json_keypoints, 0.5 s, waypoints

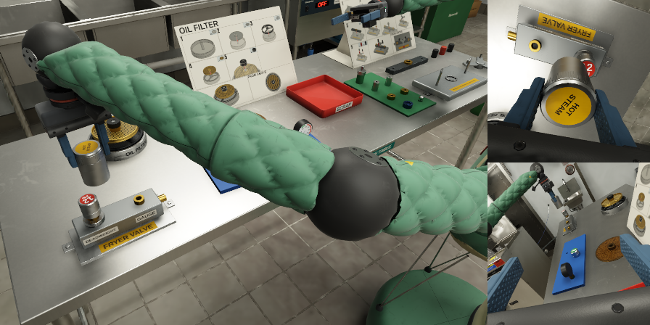R 656 -127 280, 27 96 -7, 91 -28 -31, 110. L 797 756 219, 0 -1 -100, 28 96 -1, 54. Base. Camera 221 1031 657, 46 -63 -63, -80 -59 1
{"right": {"points": [623.3, -242.0, 289.0, 597.3, -108.5, 300.7, 715.2, -145.3, 260.1]}, "left": {"points": [797.1, 756.6, 339.5, 806.7, 791.4, 219.2, 786.3, 720.5, 219.8]}, "base": [0.0, 0.0, 0.000]}

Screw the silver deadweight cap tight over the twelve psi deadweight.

{"right": {"points": [623.1, -242.1, 288.6, 597.1, -108.6, 300.4, 715.0, -145.4, 259.9]}, "left": {"points": [804.7, 786.3, 314.7, 809.8, 817.4, 194.6, 799.6, 754.6, 194.7]}}
